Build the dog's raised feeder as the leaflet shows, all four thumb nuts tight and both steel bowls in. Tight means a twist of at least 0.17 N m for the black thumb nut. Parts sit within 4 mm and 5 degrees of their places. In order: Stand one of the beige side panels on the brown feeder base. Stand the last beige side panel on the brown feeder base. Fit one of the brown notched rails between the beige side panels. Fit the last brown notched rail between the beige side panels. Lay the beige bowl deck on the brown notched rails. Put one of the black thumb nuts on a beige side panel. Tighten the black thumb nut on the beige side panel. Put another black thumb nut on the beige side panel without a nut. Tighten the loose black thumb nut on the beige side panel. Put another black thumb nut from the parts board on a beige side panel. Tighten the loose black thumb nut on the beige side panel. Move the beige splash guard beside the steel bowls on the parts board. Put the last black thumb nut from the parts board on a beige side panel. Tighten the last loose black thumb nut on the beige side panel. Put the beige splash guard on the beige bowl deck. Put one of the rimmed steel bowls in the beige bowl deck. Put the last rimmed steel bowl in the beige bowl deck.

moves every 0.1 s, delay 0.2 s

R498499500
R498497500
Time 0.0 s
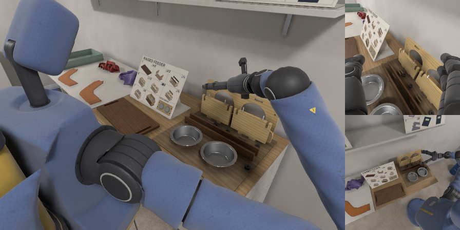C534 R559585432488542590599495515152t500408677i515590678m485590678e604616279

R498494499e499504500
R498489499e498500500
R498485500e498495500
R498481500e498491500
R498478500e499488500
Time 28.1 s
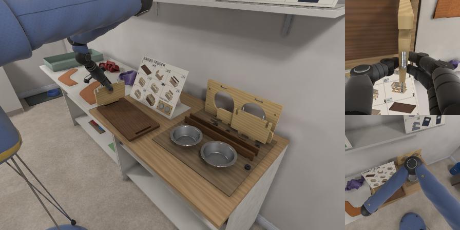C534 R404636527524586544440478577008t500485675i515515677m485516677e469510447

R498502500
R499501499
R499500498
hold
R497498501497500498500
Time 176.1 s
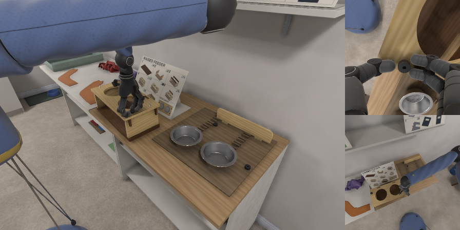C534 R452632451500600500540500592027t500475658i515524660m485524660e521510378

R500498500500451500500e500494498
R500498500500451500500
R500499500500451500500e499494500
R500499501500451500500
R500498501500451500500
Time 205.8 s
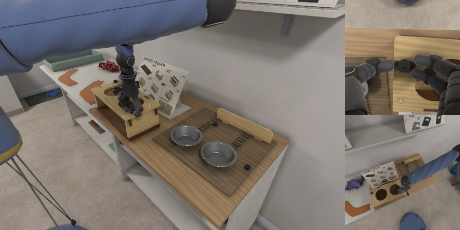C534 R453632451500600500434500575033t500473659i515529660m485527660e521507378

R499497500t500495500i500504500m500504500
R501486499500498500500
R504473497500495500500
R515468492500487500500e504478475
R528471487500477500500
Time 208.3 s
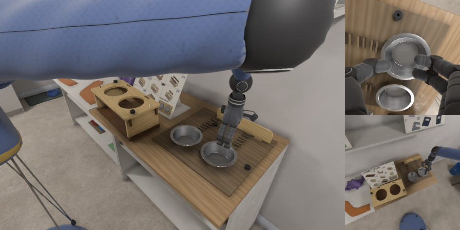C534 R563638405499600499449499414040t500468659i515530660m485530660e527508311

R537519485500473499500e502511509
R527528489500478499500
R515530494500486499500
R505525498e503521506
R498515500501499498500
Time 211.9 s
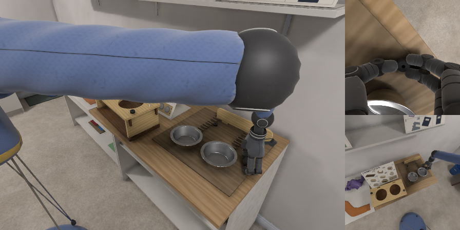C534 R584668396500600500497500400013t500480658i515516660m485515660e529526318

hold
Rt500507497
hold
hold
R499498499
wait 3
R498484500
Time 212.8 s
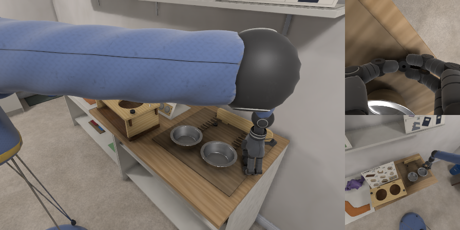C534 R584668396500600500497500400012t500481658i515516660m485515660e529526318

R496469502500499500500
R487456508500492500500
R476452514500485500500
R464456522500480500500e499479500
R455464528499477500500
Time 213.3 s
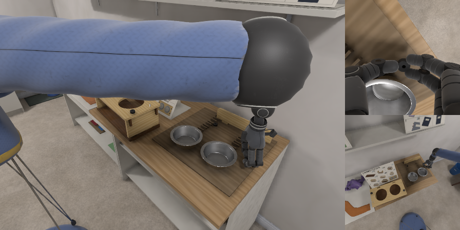C534 R581655399500600500504500400012t500481658i515516660m485515660e528522314

R450471533499477501500
R448476533499479501500i500492496m500492495
R447480533499482501500
R445481534499483501500e502490524
R445482535500484501500e501488527
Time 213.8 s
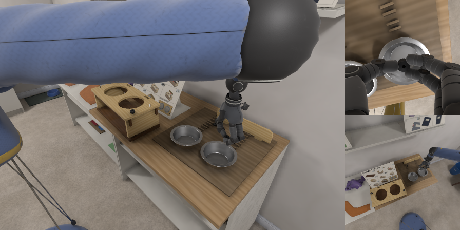C534 R557639414501600500542499409012t500481658i515516660m485515660e528513315

R445484535500485501500e501490529
R445486534500486501500e500493532
R445486534500486501500e499490535
R445487535500486501500
R445487535500487501500t500505498m500493496
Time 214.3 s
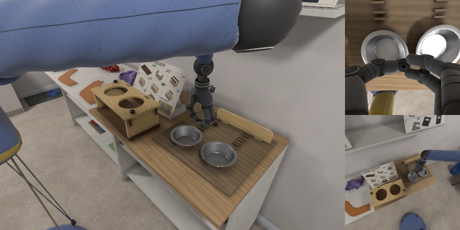C534 R529631432501600500565499424012t500481658i515516660m485515660e529507329

R445489534500487501500t500504499i500493497m500494497
R446490534500487501500e494493544
R445490534500487501500t500505498e492491546
R445490535500487500500t500506498e490492548
R445492534500487500500t500507497m500493496e489495547
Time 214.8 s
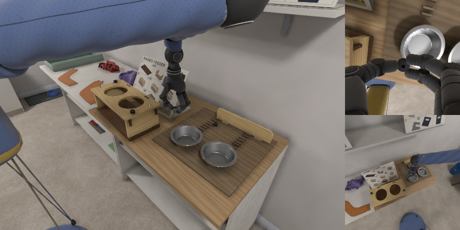C534 R501626451501600500582499442012t500480659i515515660m485515660e527502350

R445492535500487501500e486495549
R445492534500487501500e484496549
R445492534501487500500e482496548
R445493534501487500500e479495549
R445493535500487501500
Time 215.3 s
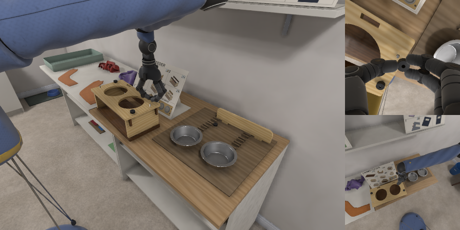C534 R472622469501600499593499463012t500481659i515515660m485515659e519497378

R445494535500487501500
R445495535500486500500
R445496534501486500500e469498548
R445496534501486501500e467498546
R445496534501485501500i500493496
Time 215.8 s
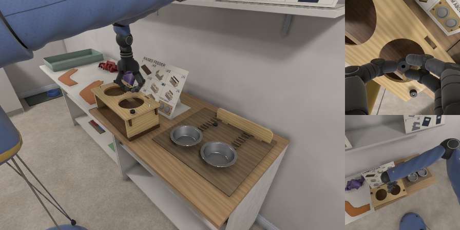C534 R443620488501600499599499487012t500481659i515515660m485515659e506495405

R445497534500484500500
R445499534500483500500
R445500535501481500500
R446502534501478500500
R448504532501476500500e454501537
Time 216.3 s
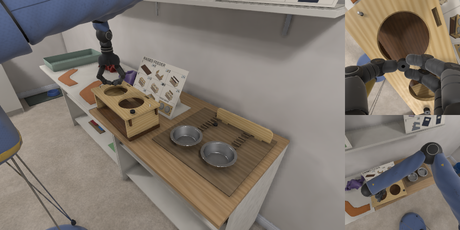C534 R415619506500600499599500516012t500480659i515515659m485515659e485493430

R456508527501477500500e460502530
R468512520501480500500e470506522
R482517510501488500500e483511514
R493518503501495501500
R499511500
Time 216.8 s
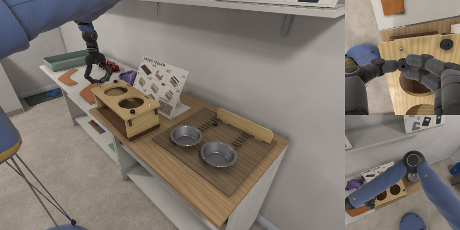C534 R393624520501600499585500553012t500480659i515515659m485515659e463494448

R500504499500500500500
hold
hold
hold
hold
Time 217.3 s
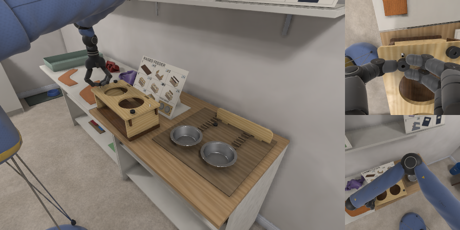C534 R392628521500600500584500555012t500480659i515515659m485515659e461497450

hold
R499500500
R499500500
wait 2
R496499502
R493498505
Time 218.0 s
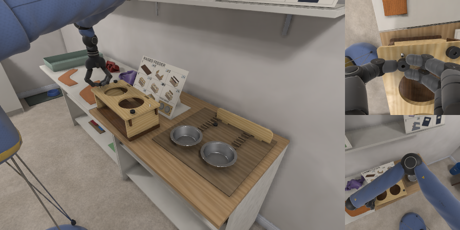C534 R392629521500600500584500555012t500480659i515515659m485515659e461497450

R493499506
R495500505501500500500
R497501502
R499501500
R499502499
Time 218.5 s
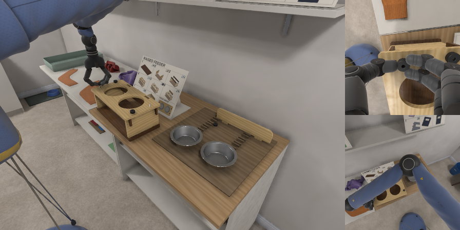C534 R390629523500600500584500555012t500480659i515515659m485515659e459498451

R499503499
R498504500
R498504500
R499502500
R499501500
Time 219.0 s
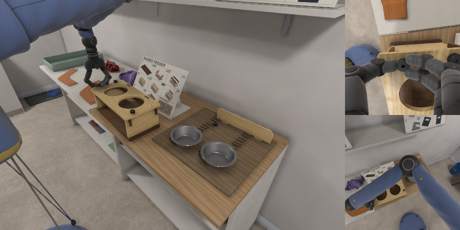C534 R390631523500600500584500555012t500480659i515515659m485515659e459499451

Rt500506497i500494497m500494497
Rt500507497i500493497
Ri500494497
Ri500493497
R499500500500503500500t500508496
R498501500500521500500
R498501500500540501500
R498501500500551501500
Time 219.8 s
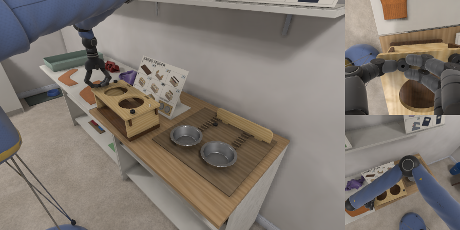C534 R390632523500600500585499553012t500480659i515515659m485514659e459500452

R498501501500553500500
R498501501500553500500
R498501501500553500500
R498502501500552500500
R499501502501552500500
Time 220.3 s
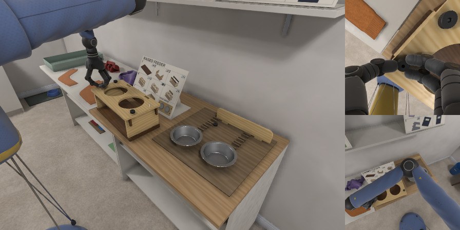C534 R390632523500600500596500472012t500480659i515515659m485515659e463510451

R499501502501553500500
R499501502500552500500
R500501502500551500500
R500501502500550500500
R500501501500550500500e501513500
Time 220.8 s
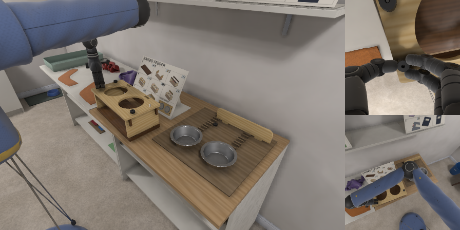C534 R390632524500600500533500406012t500480658i515515659m485515659e465521450

R500501501500550499500
R500501501500548499500e499507500
R501501500500547500500
R500501500500545500500e500500500
R500501500500545500500
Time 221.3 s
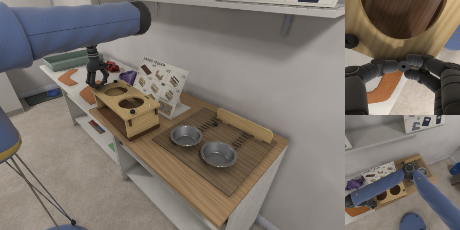C534 R390632524500600500447500415011t500481658i515516659m485514658e466527450

R500500499500545499500e499497500
R500501499500546500500e500496501
R500501499500548500500
R500500498500549500500e502509498
R500501498500548500500e500498500
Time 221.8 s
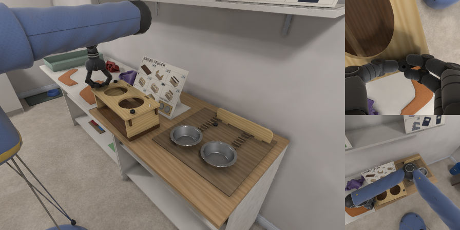C534 R391632524500600500402500481011t500481658i515516659m485514658e466526450

R499501498500546500500
R499500498500545500500i500491496e501505499
R499501498500545500500
R498501498500545500500e499493500
R498501498500546500500
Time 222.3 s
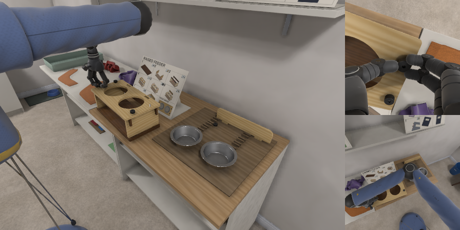C534 R391632523500600500421500561011t500481658i515516659m485514658e467527449

R498500498500548500500
R497500498500549500500e500512500
R497501499500547500500
R497500499500545500500t500506498i500492497m500495499e498495501
R497500499500536500500t500503499i500496499m500498500
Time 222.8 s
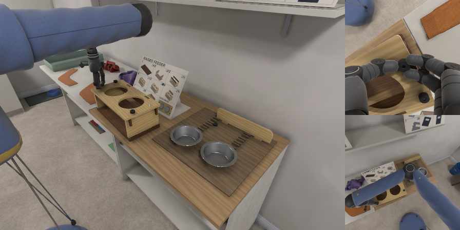C534 R391632523500600500494500600011t500481658i515516659m485514658e467528449

R497501499500523500500t500499500i500500501m500501500e497483502
R497501499500511500500t500498499i500502499m500502499
Rt500497500i500503500m500503500
R498500499500501500500t500496500i500504500m500504500
Rt500496501i500506501m500507501
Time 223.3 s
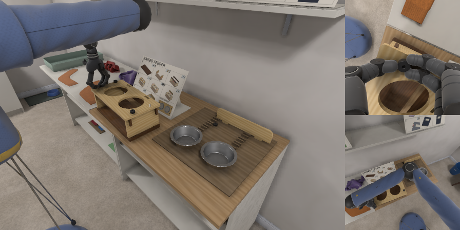C534 R390632523500600500546500589014t500480658i515517659m485516659e466523450

Ri500506500m500507501
R499498500500489500500i500504500m500505501
R499498500500470500500i500501500m500502501e499489501
R500499500500456500500
R500499499500450499500e496484502
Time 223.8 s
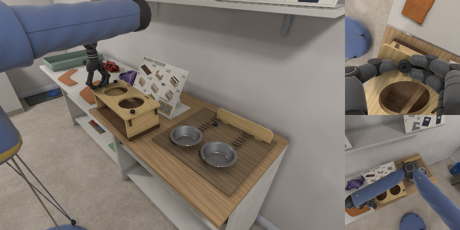C534 R390633523500600500542500591026t500475659i515524659m485523659e466523450

R500499499500449500500
R500498500500448500500e496481501
R501499500500448500500
R500498501500449500500
R500498501500449500500e493482502
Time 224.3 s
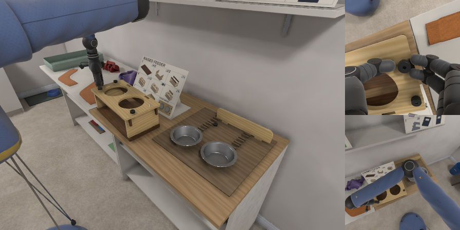C534 R391633523500600500457500590026t500475659i515524660m485524660e464514450

R500499501500449500500
R499498502500449500500e491480502
R499499502500449500500
R499498502500448500500e488480503
R499499501500449500500
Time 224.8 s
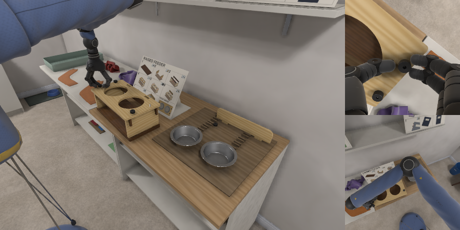C534 R391632523500600500402500518026t500475659i515524660m485524660e461503451

R498498501500449500500e486479503
R497499500500449500500
R497498501501448500500
R498499500500447500500e482479503
R498499500500446500500
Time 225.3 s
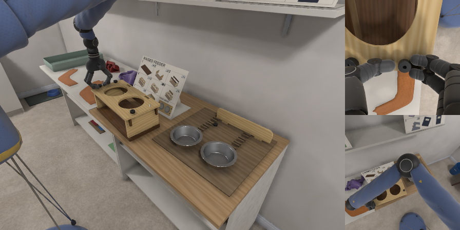C534 R391632524500600500428500431026t500475659i515524660m485524660e454491453

R497498500500446500500
R497498500500446500500e479479502
R497498499500446500500
R497498499501446500500
R498499498501445500500e475480502
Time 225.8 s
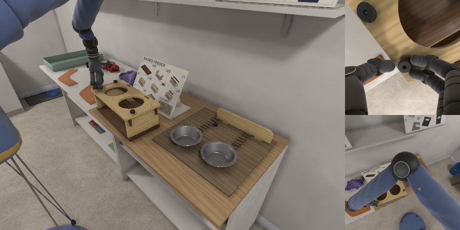C534 R390632525500600500518500402026t500475659i515524660m485524660e444479454

R498499498500444500500
R498498498500443500500
R498498498500444500500
R499499498500444500500e469484501
R500499498500444500500
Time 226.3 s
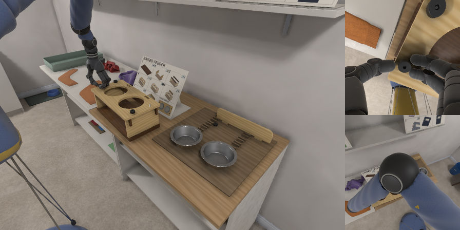C534 R389632524500600500593500464026t500475659i515524660m485524660e430467454

R500498497500446500500t500502500m500499500
R500498497500457500500t500506500i500496501m500495500e485494501
R500499498500473500500e502503501
R500499499500488500500i500495500m500495500
Rt500503500i500495500m500498500
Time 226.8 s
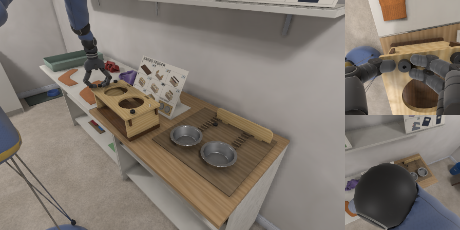C534 R389632523501600500583499556023t500477659i515523660m485523660e415459454

R499499499500499500500i500495500m500501500
R498499499t500498500i500499500m500499500
Rt500500498i500498498m500497499
R498499500500514500500t500501498e519511502
R498499500500534500500
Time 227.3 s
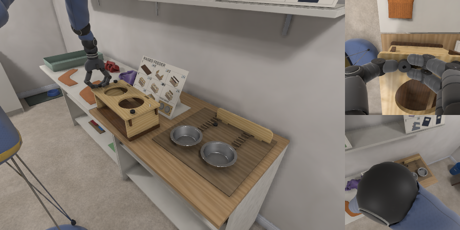C534 R390632523500600500576500565016t500481659i515518661m485520660e416459454

R499499501500548500500t500502499i500497499m500497499
R499499501500554500500t500503499m500496498
R499499501500556500500i500498499m500496498
R499499501500557500500t500504498i500498499m500495498
R499499501500556500500
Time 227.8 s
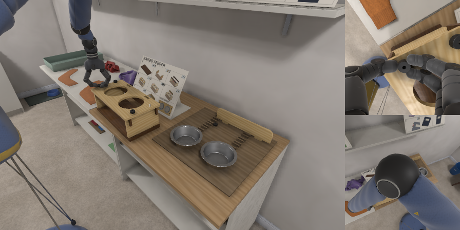C534 R389632524500600500600500509014t500481658i515517660m485518660e429467454

R499499501500555499500t500505498i500496499m500494498e522525501
R500499501500554499500
R500499501500554500500
R500499501500553500500e519525500
R500499500500554499500
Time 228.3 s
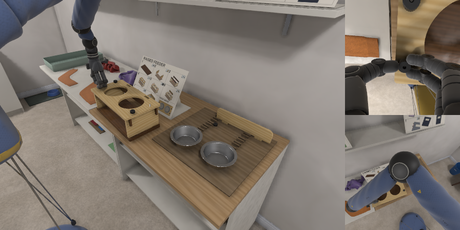C534 R390632524500600500559500420012t500482658i515516660m485518660e444479453

R500499500500554499500
R500499500500554500500e516526499
R500499500500553500500
R500499499500553500500
R500500499500552500500e511522499
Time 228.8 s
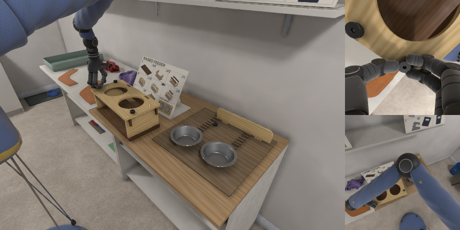C534 R391632524500600500466500406012t500482658i515516660m485518660e454491452

R500499499500551500500
R499499499500551499500
R499499499500552500500
R499499499500552500500e506523500
R499499499500551500500
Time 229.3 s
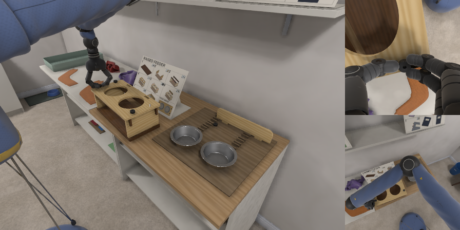C534 R391632524500600500404500474012t500482658i515516660m485518660e461503451

R498499499500551500500
R498499499500551500500e505520499
R498499499500550500500
R498499499500550500500
R498499500499549500500e502516500
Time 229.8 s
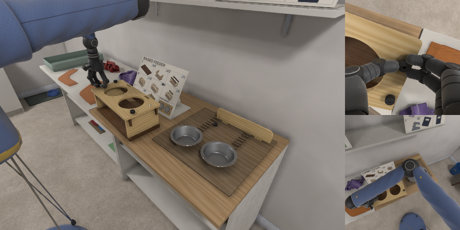C534 R391632523500600501422499562012t500482658i515516660m485518660e465514450

R498499500499549500500
R497499500500549500500
R497499500500549500500
R498499500500544500500t500503498i500498499m500496498
R498499500500530500500t500501500i500499500m500499500
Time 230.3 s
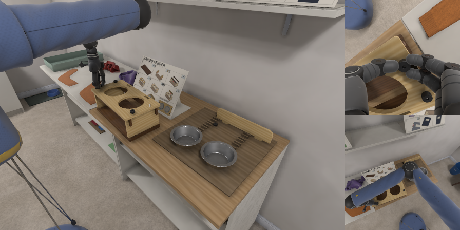C534 R390632523500600500501500600012t500482658i515516660m485517660e466523450

R498499499500516500500t500499500i500501500m500501500e497481502
Rt500498500i500503500m500503500
R499499500500501499500t500496500i500504500m500504500
R499500499500500500500t500495500i500507500m500506500
Rt500496500i500507500
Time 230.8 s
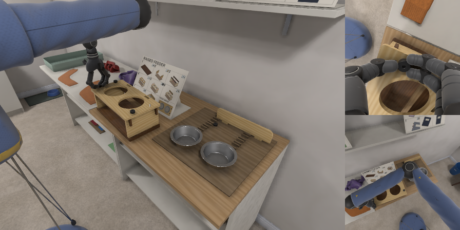C534 R390632523500600500547500588016t500480659i515517660m485519660e466521450

R499499499500495500500i500504500m500502500
R498500499500478500500i500501500
R499499499500460500500
R500499499500451500500e497484501
R500498500500449500500
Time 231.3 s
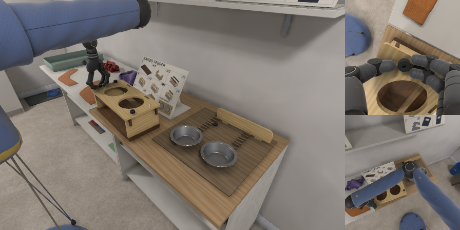C534 R390632523500600500535500594026t500475658i515524660m485524661e466521450

R500498500500449500500
R501498501500449500500e494482502
R501499501500449500500
R500499501500449500500e491481503
R500499500500449500500
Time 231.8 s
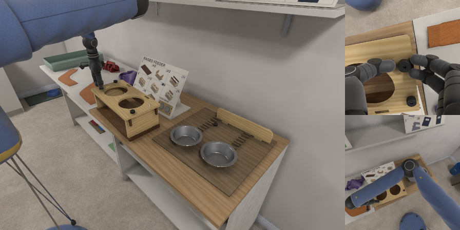C534 R391632523500600500447500585026t500475658i515524660m485524661e464511451

R500498501500449500500
R499499501500449500500e489481503
R498499502501449500500
R498498501500448500500
R499498501500448500500e485479503
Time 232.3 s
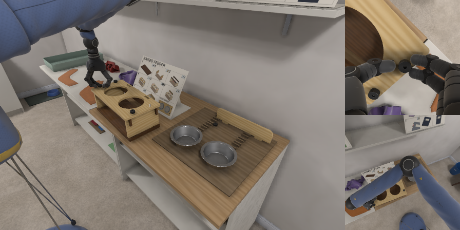C534 R391632523500600500400500507026t500475658i515524660m485524661e459500451

R498499501500447500500
R497499501500446500500
R497498501500446500500e482479503
R497498500501446500500
R498498500501447500500
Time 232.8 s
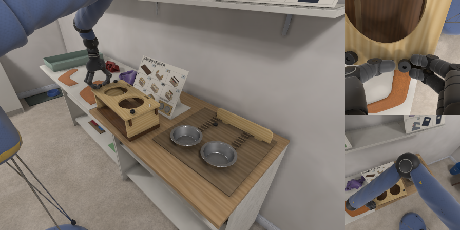C534 R391632524500600500438500422026t500475658i515524660m485524661e452489453

R497499500500447500500e478480503
R497499500500446500500
R497498499500446500500
R498499498500445500500e474480502
R498499498500444500500
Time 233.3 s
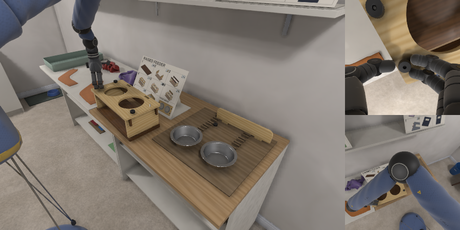C534 R390632525500600500531500405026t500475658i515524660m485524661e440476454

R498498498500444500500
R498498498500444500500
R499499497500444500500e470484501
R500499498500445501500
R499498498500447501500
